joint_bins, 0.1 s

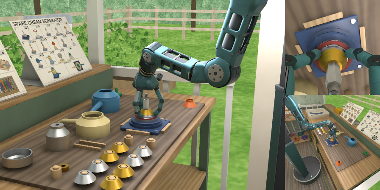R joints 47 9 95 -19 -70 -150, 335 -322 73, -1 1 -100, -25 97 1, 55, tips 0 -35 152, 32 18 153, -31 18 153. Torso joints 811. Base. Camera 546 991 491, -14 -96 -26, -99 15 0

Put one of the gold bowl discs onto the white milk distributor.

128 128 128 128 128 128 100 128 127 128 128 129 128 128 129 128 128 128 128 128
